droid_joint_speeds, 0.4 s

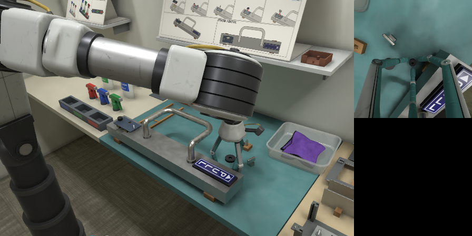R joints 68 66 -102 106 70 -62 -132, 476 -392 15, 0 0 -100, -100 3 0, 33, tips 0 -23 199, 20 11 200, -20 11 200. Torso joints 453. Base. Camera -146 -763 672, 61 59 -52, 66 -75 -8

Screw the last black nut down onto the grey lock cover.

[0.00, 0.00, 0.00, 0.00, 0.00, 0.00, 0.00, 0.86, 0.000, 0.009, 0.002, -0.013, -0.006, 0.000, 0.012, -0.007, 0.000, 0.000, 0.000, 0.000, 0.000]
